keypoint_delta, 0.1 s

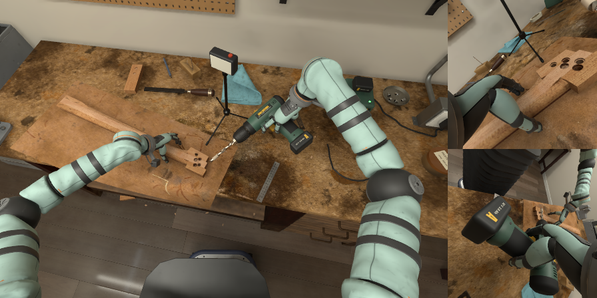R 166 596 387, 22 94 25, -88 30 -36, 55, tips 14 21 106, 25 69 107, 4 108 100. L -213 733 367, 16 98 -8, -44 0 -90, 68, tips 13 1 105, 18 -79 106, 4 -80 105. Base. Camera 750, -3 89 45, 100 4 0

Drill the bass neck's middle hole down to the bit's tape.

R473466491499486520530490532t508544479i493468493m496497502 L500500499498500496502500504t500501500i500499500m500500500 B500500500
